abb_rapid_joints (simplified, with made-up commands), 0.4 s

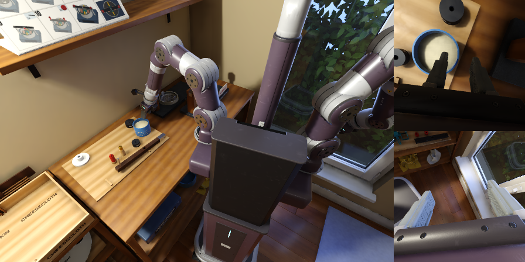R joints 58 -4 21 139 65 49 -2, 298 -279 252, 56 38 -73, 80 -46 38, 94. L joints 70 16 47 90 -66 7 -98, 191 618 118, 3 43 -90, 100 -6 1, 40. Torso joints 726. Base. Camera -496 14 848, 65 27 -71, 37 -93 -2
T_ROB_R: MoveAbsJ [57.7,-4.1,21.3,139.2,65.3,48.6,-1.8], v10, fine, tool0;
T_ROB_R: g_MoveTo 94.0;
T_ROB_L: MoveAbsJ [69.7,16.0,46.6,90.0,-66.5,7.4,-98.4], v10, fine, tool0;
T_ROB_L: g_MoveTo 39.6;
Set_torso [726.4];
Set_base [0.0,0.0,0.0];

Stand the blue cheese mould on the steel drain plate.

T_ROB_L: MoveAbsJ [70.4,17.9,53.6,81.6,-69.6,6.9,-95.9], v100, fine, tool0;
T_ROB_L: g_MoveTo 21.6;
Set_base [0.1,0.2,0.0];
